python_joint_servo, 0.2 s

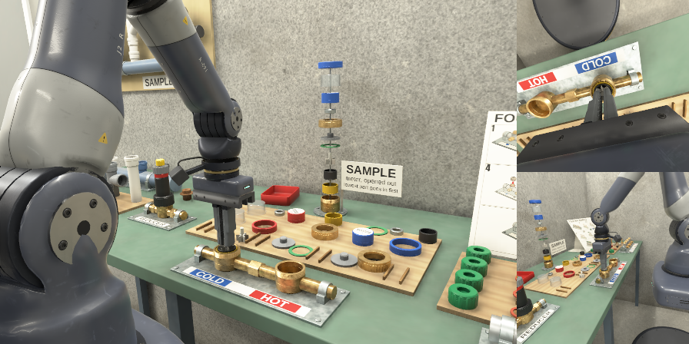R joints -11 28 111 0 42 11, 397 63 63, 0 0 -100, 1 100 0, 6. Torso joints 466. Base. Camera -89 -372 340, 79 57 -23, 58 -81 -4
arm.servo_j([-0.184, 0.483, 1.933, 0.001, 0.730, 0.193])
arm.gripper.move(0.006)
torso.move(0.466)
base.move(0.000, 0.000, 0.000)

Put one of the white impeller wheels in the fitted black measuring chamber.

arm.servo_j([-0.185, 0.495, 1.935, 0.001, 0.716, 0.194])
arm.gripper.move(0.000)
